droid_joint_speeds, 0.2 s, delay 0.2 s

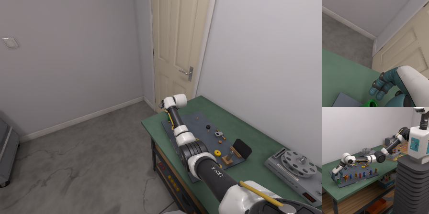R joints 45 11 56 8 -64 -1, 664 -339 923, 0 1 -100, 100 -10 0, 33, tips 15 23 124, 24 71 125, 6 71 125, -10 40 66, -22 38 59. Torso joints 409. Base. Head -22 38. Camera 77 -37 1524, 72 -29 -62, -38 -93 0

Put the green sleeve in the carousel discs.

[0.00, 0.00, 0.00, 0.00, 0.00, 0.00, 0.76, -0.001, 0.025, 0.000, 0.000, -0.020, 0.000, 0.005, -0.026, 0.000, 0.000, 0.000, 0.000, 0.000, 0.000, 0.000, 0.000, 0.000, 0.000, 0.00, 0.00, 0.00]
